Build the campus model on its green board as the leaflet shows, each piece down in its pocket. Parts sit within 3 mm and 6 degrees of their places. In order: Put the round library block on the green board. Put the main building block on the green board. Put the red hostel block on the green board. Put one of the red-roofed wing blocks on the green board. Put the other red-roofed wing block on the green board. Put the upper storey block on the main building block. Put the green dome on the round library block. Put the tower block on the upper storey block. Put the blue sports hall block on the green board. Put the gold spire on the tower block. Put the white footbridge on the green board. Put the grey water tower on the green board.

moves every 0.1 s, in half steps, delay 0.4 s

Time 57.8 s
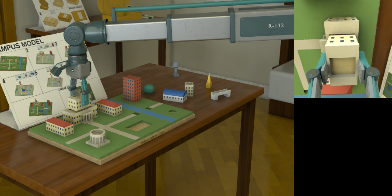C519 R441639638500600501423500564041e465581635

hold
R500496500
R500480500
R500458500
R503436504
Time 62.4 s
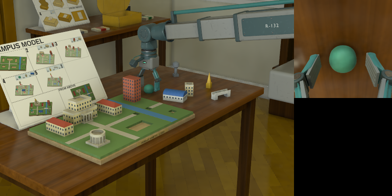C519 R500657727500600500423500564072e520595712

hold
hold
R500498500
R500486500
R500468500
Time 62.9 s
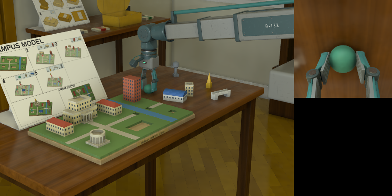C519 R500656727500600500423500564041e520595712

R497438492
R496412482
R488398459
R481396434
R473408409
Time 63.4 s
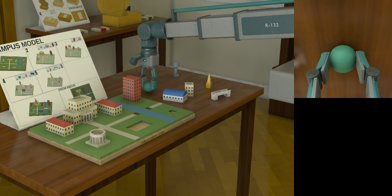C519 R500652727500600500423500564041e520591712

R467422393
R466440382
R463454374
R462466370
R460474368
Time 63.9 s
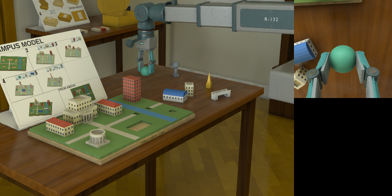C519 R496631713500600501424499564041e517573699

R459482366
R459488366
R459492366
R459496366
R459500366
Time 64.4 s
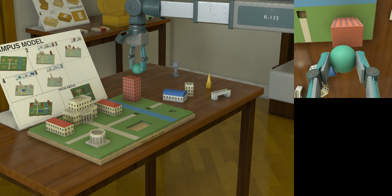C519 R488623685500600501423499564041e511567675

R459502366
R459502364
R461504364498500500490
R461504364
R459504366
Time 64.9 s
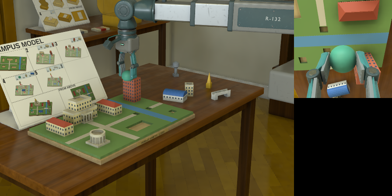C519 R479623656500600501424499564041e504566650

R459506366
R459508366
R459512366
R462518368
R462530372
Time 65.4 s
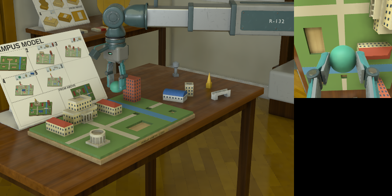C519 R471623627500600500424500564041e496567625

R465542380
R470554401
R478562428
R488558459
R495546480
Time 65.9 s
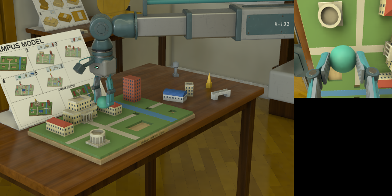C519 R463628599500600500424500564041e488571601

R499528494
hold
hold
hold
R498506500
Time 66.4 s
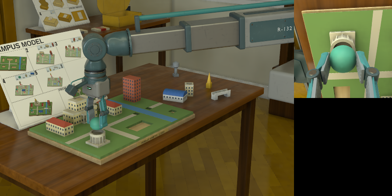C519 R460639589500600500424500564041e485580593

R498510500502500498500
R498516500
R500516500
R500514500
R500512500500500500517
hold
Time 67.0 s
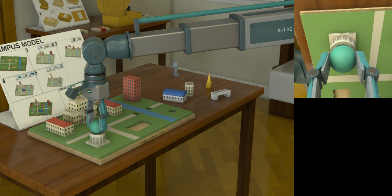C519 R460641589501600500424500564041e484582593

hold
hold
hold
hold
R500496500
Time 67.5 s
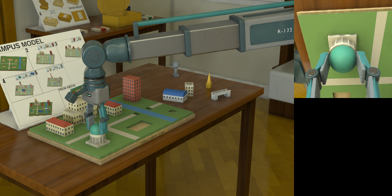C519 R460644589501600501424500564053e484584593

R500480500
R500460502
R505448507
R513446518500498500504
R528460541500494500500
R543478567500490500500
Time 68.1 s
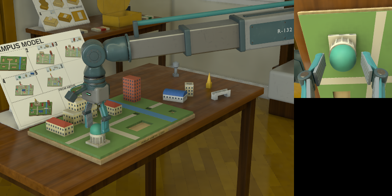C519 R460641589501600501424500564058e484582593

R559494591500486500500
R567502606500484500500
R572506611500484500500
R574506615500482500500
R574506615500482500500
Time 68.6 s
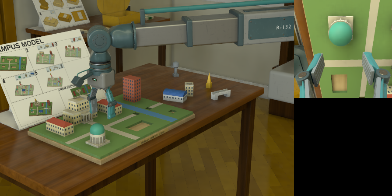C519 R466633599501600501420500561062e491575602

R574506615500482500500
R574508615502484500500
R574508615502484500500
R574508615502484500500
R574506615500484500500
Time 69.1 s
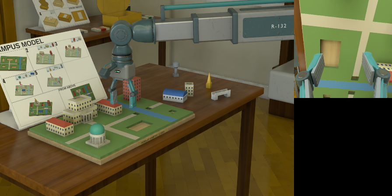C519 R482634624500600500413500550062e506576623

R574506615500484500500
R574506615500484500500
R574506615502482500500
R574506615502482500500
R575506617502482500500
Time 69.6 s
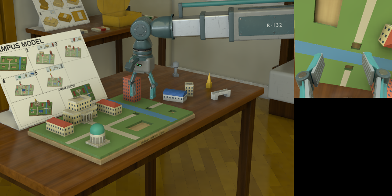C519 R497636649500600500408500539062e522577644

R575506617502484500500
R574506615502484500500
R574506615500484500500
R574506615500484500500
R574508615502484498500
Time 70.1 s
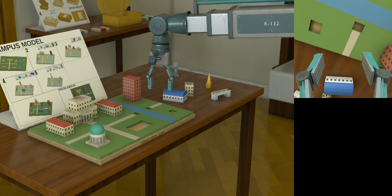C519 R513637674500600500404500526062e536578664

R574508615502484498500
R574508613502484500500
R567508604500484500500
R559512589502486500500
R541520563502490498500
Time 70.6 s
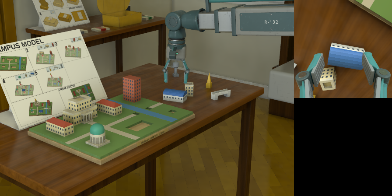C519 R529639699500600500401500514062e549579685

R526528539
R513522520
hold
hold
hold
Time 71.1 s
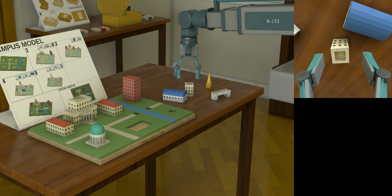C519 R540642717500600500400500505062e558582700

hold
R500516500
R500532500
R500548500
R500550500
R500544500
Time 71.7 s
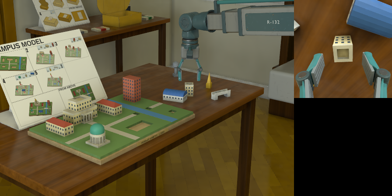C519 R541644718500600500400500505062e558584700

R500532500
R500520500
hold
hold
R500500500500498500461
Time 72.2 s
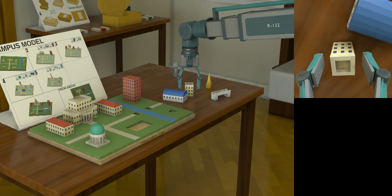C519 R541654718500600500400500505062e558592701

hold
hold
hold
hold
hold
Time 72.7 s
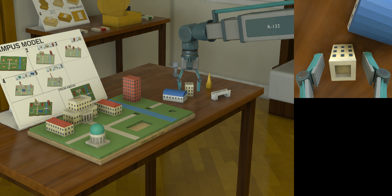C519 R541655718500600500400500505055e558593701

hold
hold
R500498500
R500486500
R498470498
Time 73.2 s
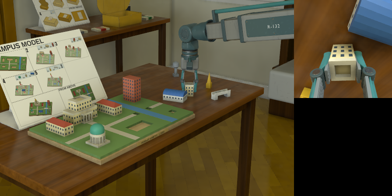C519 R541655718500600500400500504033e558593701

R493442493500502500500
R484420486500504500500
R464408471500508500500
R443408455500510500500
R423418442500514500500
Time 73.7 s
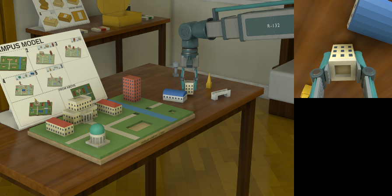C519 R540650717500600500400500505033e558589700

R412432431498516500500
R403444426498518500500
R401456423498518502500
R398464421500518502500
R396470419500520502500
